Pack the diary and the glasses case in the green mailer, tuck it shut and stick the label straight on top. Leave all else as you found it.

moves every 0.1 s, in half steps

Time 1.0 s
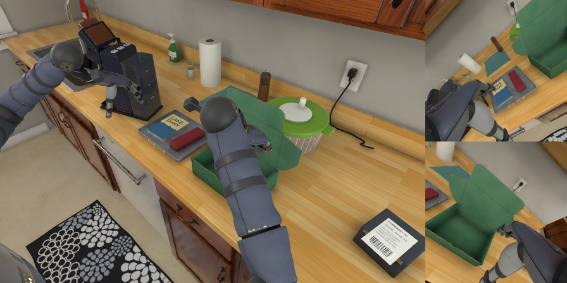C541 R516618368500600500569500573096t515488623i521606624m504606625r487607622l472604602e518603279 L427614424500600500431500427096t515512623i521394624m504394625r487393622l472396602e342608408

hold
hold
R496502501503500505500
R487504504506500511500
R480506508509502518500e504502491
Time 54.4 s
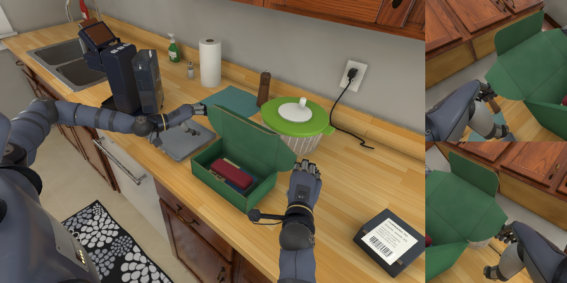C541 R557644371526564572522423560065t515506624i519586625m504587625r488588622l472590609e523644245 L489644438572564527440577477066t515494624i519414625m504413625r487413622l473411609e361617425

R469500500500490500500 L500500467500512500500i502498500
R467498504500480498500i503502500 L505498466502520502500
R466496508498472498500 L508498469502526502500i503498500
R470496508498470498500i503502500 L508498471502530500500i503499500
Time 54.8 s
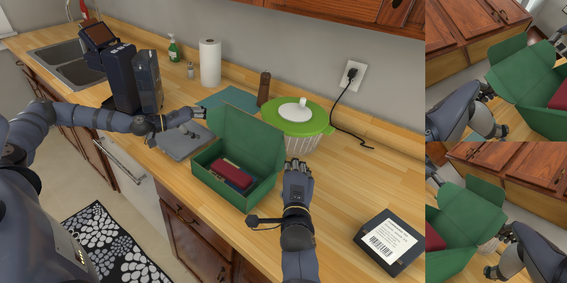C541 R550643372514564576512423563066t515506624i521587625m504587625r488588622l472590609e527636243 L489643432575564517438577486066t515494624i520413625m504413625r487413622l473411609e359618424

R472496509498470500500 L510498471500532500500i503499500
R476496509498474502500 L511498474498528502500
R477494512497480505500 L515496474495520503500
R473496515496484507500i501502501e513460525 L518494473493516503500
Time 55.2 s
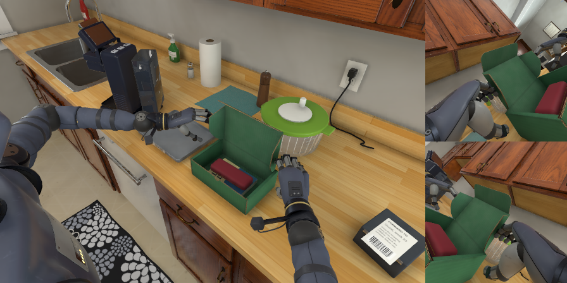C541 R544642375500565576503424565065t515506624i521585625m504587625r488588622l472590609e534618245 L492643426576565501435576495065t515494624i522414625m504413625r487413622l473411609e360623423

R470494518498484508500e509472524 L520494471494514501500
R483492515498486508500e509462524 L515490485492512500500i501497500
R500484508498490510500i501504500 L505484505489510502500
R516480501496492511500i501505500 L498478520487508504500i500496500
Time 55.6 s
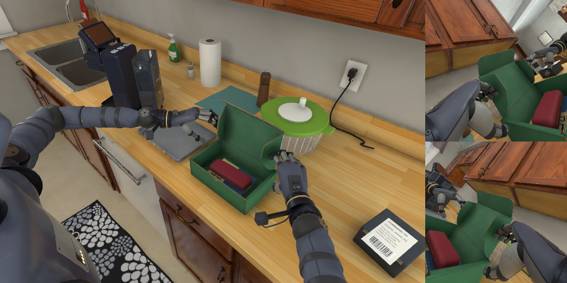C541 R542640377489565575503425566065t515506624i522586626m504587625r488588622l472590609e535610249 L494640424575566490434575496065t515494624i522414625m504413625r487413622l473411609e363624424

R521480496495492513500 L495478526487508504500i500496500
R525480497495492513500i500504499 L495478526487508502500i500496500e504506499
R525482497495492513500 L495482524487508504500e506506499
R522482500497492514500 L502482523487508504500
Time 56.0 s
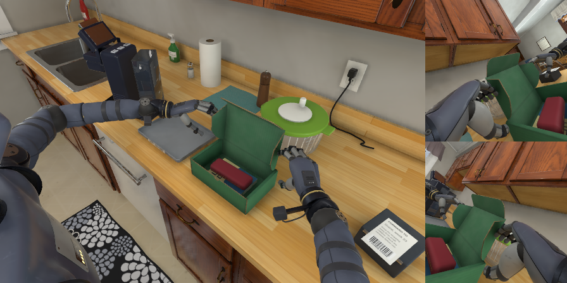C541 R547636376479566572506427568067t515506624i522589625m504587625r488588622l472590609e536600253 L493636429572566480432573493067t515494624i522412626m504413625r487413622l473411609e364625424

R519484508497492514500 L508482520487508504500i500497499
R520484512497492514500i500501500 L513482519487506502500i499498499
R520482514496492511500 L513484519487506502500
R520484514496494511500i499498500 L512484521487508504500i499502500
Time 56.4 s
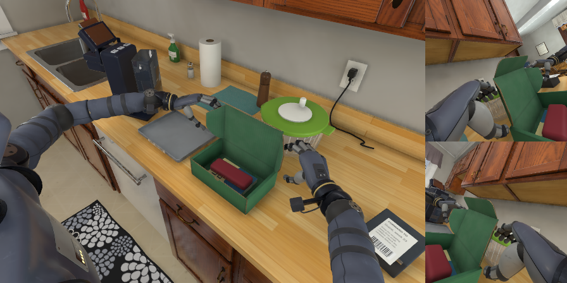C541 R551632378468565569509429570067t515506624i522590625m504587625r488588622l472590609e536595259 L495633432570565470430571489068t515494624i521410625m504413625r487413622l473411609e369624425

R518482514497494514500 L512482521487508504500
R511484514497492514500i500498500 L514484511487508504500
R500484518498492512500 L518486500487508504500i500501501
R492486521496492511500 L522486492487506504500
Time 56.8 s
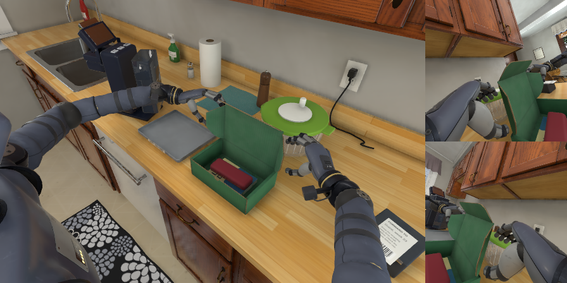C541 R552629382458563566512432572066t515506624i521588625m504587625r488588622l472590609e536593267 L499629434566563459427567487067t515494624i521412625m504413625r487413622l473411609e375623426

R490488520495492513500 L522486492487506502500
R487490522498494510500 L521490488489506502500
R484496521 L522494484
R482498521 L520496480500500500500
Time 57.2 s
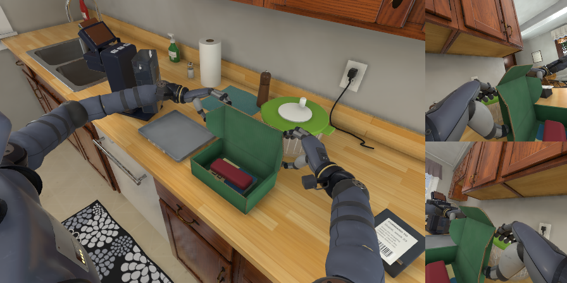C541 R549627386452561563513434574066t514506624i521588625m504587625r488588622l472590609e535593272 L503627431564561453426566485067t515494624i521412626m504413625r487413622l473411609e381622426

R478496518 L520496480t500499500
R476496520 L521496478
R478496520 L521498478
R485498515t502502501 L515500485t501498500
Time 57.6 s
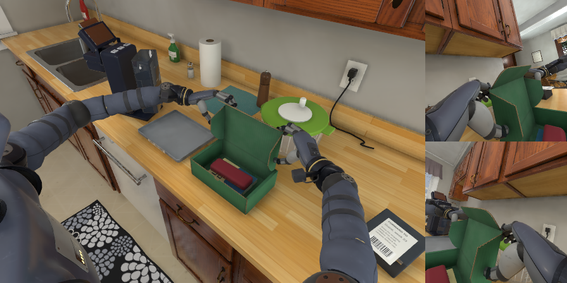C541 R545627390452561563513434574068t514504624i521588625m504587625r488588622l472590609e535592274 L507627426564561454426566486067t514495624i521412626m504413625r487413622l473411609e383622426

L507500493
R497500504
R498500502 Lt502497501
Rt501504500
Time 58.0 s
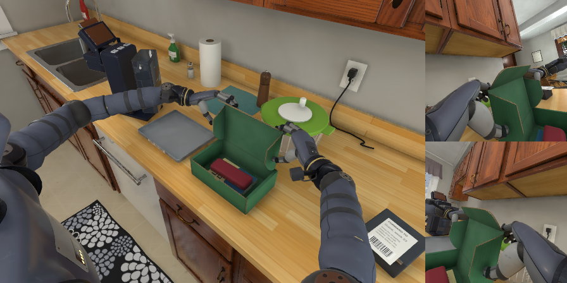C541 R544627391453561563513434574068t515505625i521588625m504587625r488588622l472590609e535592275 L508627426564561454426566485067t514495624i521412626m504413625r487413622l473411609e384622426

Ri500497500m500499500
Rt501511500i500493501m500497500 Li500499500
Rt501519499i499490500m500495499 Lt501490500i500504500m500503500
Rt501515500r500493500l500493500 Lt501480499i500509500m500505500
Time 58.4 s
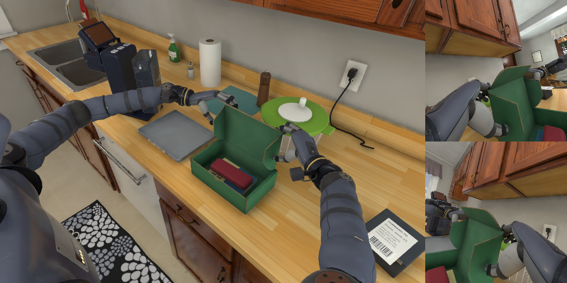C541 R544627391453561563513434574053t514514625i521581625m504584625r488588622l472589609e535592275 L508627426564561454426566486062t515492625i521414626m504415625r487413622l473411609e384622426

Rt501510499i500493499m500495499r500489500l500489500 Lt502473497i500512499m500507499
Rt501503500m500495501r500488500l500489500 Lt501485498i500506499m500503499r500505500l500505500
R496500499i501496500r500492500l500493500 L498500498t501491498i500508499m500508499r500512500l500511500
R487500493505500497500t501502500i500498501 L488500489503498495500t501500500i500504500r500514500l500513500
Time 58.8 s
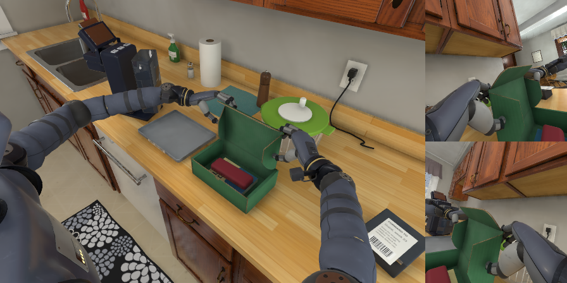C541 R544627390453561563513434574048t514515625i521577625m504578625r488575622l472576609e535592275 L508627426564561454426566485041t515478624i520423625m504422624r487421622l473419609e384622426

R476504485510498492500t501501500m500499500r500498500 L476502479510498490500m500505500
R470508478515498485500t501500500i500501500 L471508474515498485500t501499500m500503500r500506500l500505500
R471512474520500482500i500500499e508528461 L471512472520500482500t501500500m500501501
R472516474522500480500t502499500 L475516471520500480500t501501500i501501500
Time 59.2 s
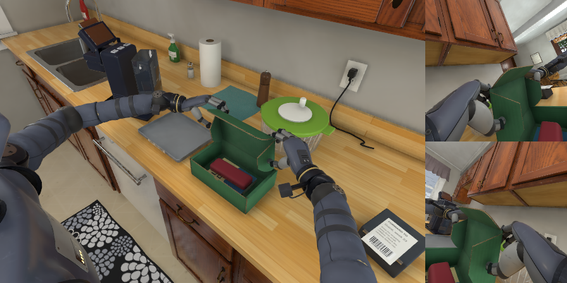C541 R539628386459558570504424565048t513515624i521577625m504578625r488573622l473576609e536596267 L502628421572559462435576493039t514480624i520424625m504426625r487429622l473426609e376627425

R474516475522500480500m500501500 L477518473520500480500i501500500
R478518477522500482500i500500501 L480520476520500480500t501502500m500499500
R482518480520500483500t502499500 L482520478520502482500
R481518482518500483500 L484520478518502483500
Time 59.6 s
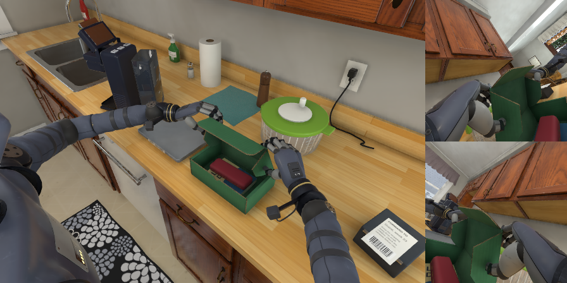C541 R535631382466553578494417555050t514513624i521578626m504579625r488573622l473576609e537604260 L498631417579554470445583504042t514481624i521423625m504426625r487429622l473426609e371636421

R481518482518500483500 L484520478518500483500t502501501
R483520484518500483500 L485522481518500483500
R485522485518498483500i500500499 L487524483518502483500
R485524485517498485500 L487526483518502483500
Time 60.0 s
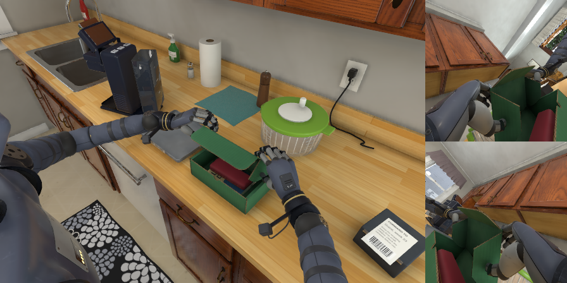C541 R532636378473546585481411542051t513512624i521578625m504579625r488573622l473576609e536611256 L495635414586546477457589517044t514483624i521422625m504425625r487429622l473426609e368646415

R486524487517500485500 L489526486516500483500
R491516492 L492518490510500490500
R496506497505500497500
hold
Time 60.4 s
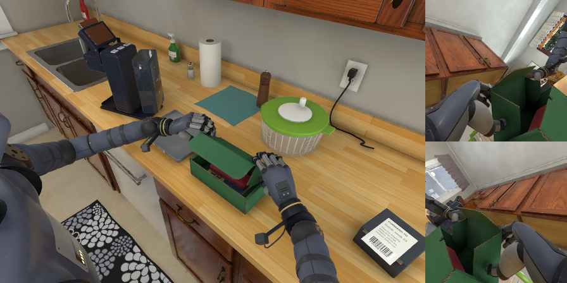C541 R530638377476542588476410536051t514512624i521579625m504579625r488573622l473575609e535616254 L493638412588542480462590522044t514483625i521422625m504425625r487429622l473426609e367652411

hold
L485480513
L471458525498498502500i500501500
L469448522496490509500t500509500i500491500m500493500r500492500l499497501
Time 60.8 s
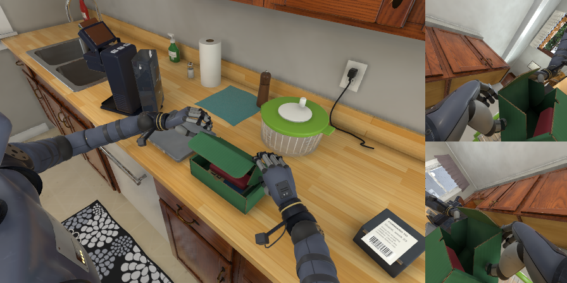C541 R530638377476542588476410536051t514512624i521579625m504579625r488573622l473575609e535616254 L490633415588543480461590521044t515483625i521423625m504425625r487429622l473426609e365649413

L476452508492480519500t500507500i500494500m500491500r500489500l500488500
L484462497492476521500t500509500i500492500m500489500r500485500l500487500
L491472492492478521500
L496480491495482517500
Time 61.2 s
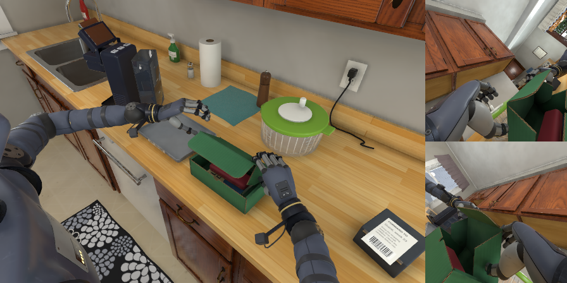C541 R530638377476542588476410536051t514512624i521579625m504579625r488573622l473575609e535616254 L487626415583556491445583508064t515493625i521414625m504413625r487413622l473412609e356629420

L495484495495486513500l500498500
L495488495496488511500l500498500
L495488497496488509500
L497488495496490509500
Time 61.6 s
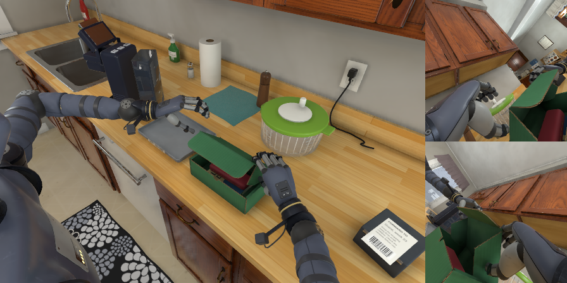C541 R530638377476542588476410536051t514512624i521579625m504579625r488573622l473575609e535616254 L486623414579561497439579500065t515494625i521413625m504413625r487413622l473411609e354611424

L497488495496490511500
L496486497495486513500
L495484495495484515500
L495482493495482517500e511432496
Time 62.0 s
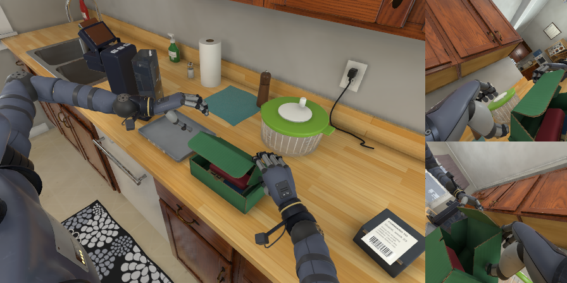C541 R530638377476542588476410536051t514512624i521579625m504579625r488573622l473575609e535616254 L485620414573569502432572490065t515494625i521413625m504413625r487413622l473411609e355595424

L493476493492478521500
L494474491491474525500
L494470491491474527500e523426488
L498474487491474527500e528442491
